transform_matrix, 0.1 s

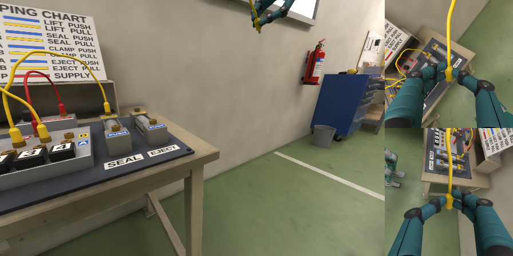R 584 -445 341, 22 65 -73, 91 13 39, 8, tips 0 -12 145, 12 13 146, -12 14 147. L 399 -87 347, 66 -21 -72, -64 -67 -39, 8, tips 0 14 145, 12 -11 146, -12 -12 147. Base. Head -25 20. Camera 185 -40 196, 85 -40 -34, -42 -91 0
right matrix: -0.346 0.912 0.219 0.584 0.747 0.127 0.653 -0.445 0.568 0.390 -0.725 0.341; gripper: 0.008; thumb: 0.000 -0.012 0.145; index: 0.012 0.013 0.146; middle: -0.012 0.014 0.147
left matrix: 0.402 -0.636 0.659 0.399 -0.717 -0.666 -0.206 -0.087 0.570 -0.390 -0.723 0.347; gripper: 0.008; thumb: 0.000 0.014 0.145; index: 0.012 -0.011 0.146; middle: -0.012 -0.012 0.147
base: 0.000 0.000 0.000
head: -0.435 0.348

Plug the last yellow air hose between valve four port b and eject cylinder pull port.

right matrix: -0.346 0.913 0.218 0.585 0.747 0.128 0.652 -0.444 0.567 0.388 -0.726 0.340; gripper: 0.000; thumb: 0.000 0.008 0.135; index: 0.012 -0.003 0.139; middle: -0.012 -0.004 0.139
left matrix: 0.402 -0.636 0.658 0.400 -0.716 -0.667 -0.207 -0.086 0.571 -0.388 -0.724 0.347; gripper: 0.000; thumb: 0.000 -0.006 0.135; index: 0.012 0.005 0.139; middle: -0.012 0.005 0.139
base: 0.000 0.000 0.001
head: -0.435 0.347
